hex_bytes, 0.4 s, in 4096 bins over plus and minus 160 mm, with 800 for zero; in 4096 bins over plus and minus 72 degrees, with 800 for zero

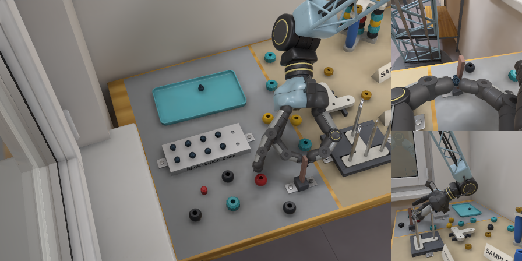R 162 867 593, -1 48 -88, -100 -3 -1, 7, tips 0 -17 159, 30 101 174, 0 13 161, -30 95 177. Base. Camera 1715, -6 78 62, 100 8 0

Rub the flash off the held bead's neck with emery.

92481876A800800800FFF800800800800800800800800800800800800800800800
